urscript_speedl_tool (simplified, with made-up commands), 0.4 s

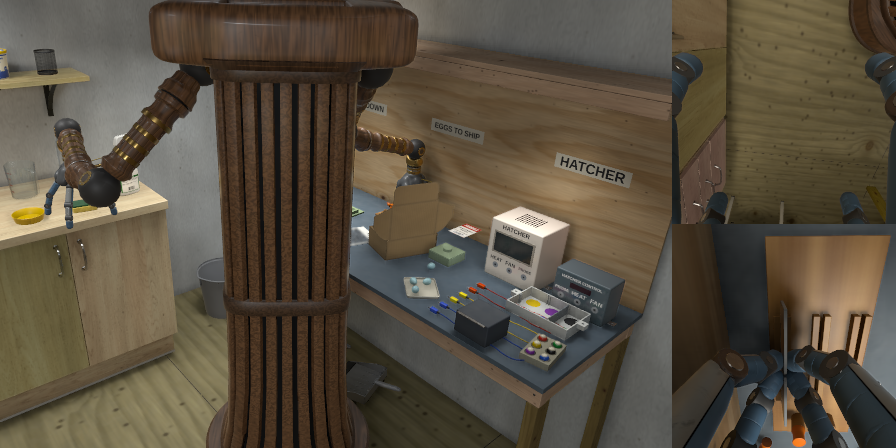R 354 980 2286, 1 100 1, -100 1 9, 8, tips 0 -13 180, 14 0 180, 0 14 180, -14 0 180. L -852 814 1819, 0 100 0, 100 0 6, 195, tips 0 110 179, 110 0 179, 0 -110 179, -110 0 179. Base. Camera 1858, 1 42 91, 100 -3 0

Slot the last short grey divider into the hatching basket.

right: speedl(in_tool([-0.001, -0.001, -0.026, 0.00, 0.00, 0.00]), a=5)
right: rq_move(255)
right: set_thumb([0.000, 0.050, -0.029])
right: set_index([-0.057, -0.001, -0.043])
right: set_middle([-0.001, -0.055, -0.041])
right: set_ring([0.056, -0.001, -0.041])
left: speedl(in_tool([0.000, 0.000, 0.000, 0.00, 0.00, 0.00]), a=5)
left: rq_move(0)
left: set_thumb([0.000, 0.000, 0.000])
left: set_index([0.000, 0.000, 0.000])
left: set_middle([0.000, 0.000, 0.000])
left: set_ring([0.000, 0.000, 0.000])
set_base([0.000, 0.000, 0.000])
